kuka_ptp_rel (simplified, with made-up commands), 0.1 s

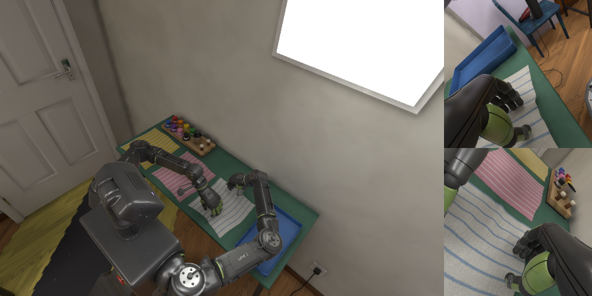R joints 74 20 -77 67 101 -64 -50, 542 -7 32, 0 1 -100, 1 100 1, 33, tips 15 23 124, 21 70 125, 4 70 125, -12 72 122, -27 73 109. L joints 70 36 -83 114 83 -55 -16, 369 5 31, 1 -1 -100, -1 100 -1, 33, tips 15 -23 125, 21 -71 125, 4 -71 125, -13 -72 121, -28 -73 109. Torso joints 334. Base. Camera -57 -393 1076, 54 44 -72, 67 -74 5

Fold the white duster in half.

R: PTP_REL {A1 -0.26, A2 -0.12, A3 0.00, A4 -0.27, A5 -0.09, A6 0.15, A7 -0.26}
L: PTP_REL {A1 -0.39, A2 -0.03, A3 -0.21, A4 -0.11, A5 -0.40, A6 0.29, A7 -0.10}
L: GRIP(33.0)
